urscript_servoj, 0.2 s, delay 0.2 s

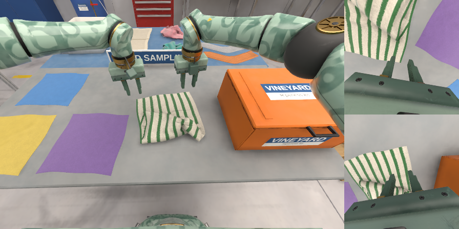R joints 108 7 -110 55 -101 95 5, 610 -67 106, 1 0 -100, 21 -98 0, 35. L joints 109 26 -107 80 -107 95 35, 569 151 105, 0 -1 -100, -22 98 -1, 34. Torso joints 291. Base. Head 0 52. Camera 160 0 470, 62 0 -78, 0 -100 0
servoj([1.8805, 0.1138, -1.9151, 0.9597, -1.7683, 1.6666, 0.0803]) # right
rq_move(173) # right
servoj([1.9001, 0.4609, -1.8604, 1.3875, -1.8735, 1.6543, 0.6119]) # left
rq_move(176) # left
set_torso([0.291])
set_base([0.000, 0.000, 0.0000])
set_head([-0.0004, 0.8996])

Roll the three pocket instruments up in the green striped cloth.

servoj([1.8810, 0.1141, -1.9150, 0.9610, -1.7684, 1.6668, 0.0812]) # right
servoj([1.9005, 0.4612, -1.8604, 1.3884, -1.8735, 1.6545, 0.6123]) # left
set_base([0.032, 0.000, 0.0000])
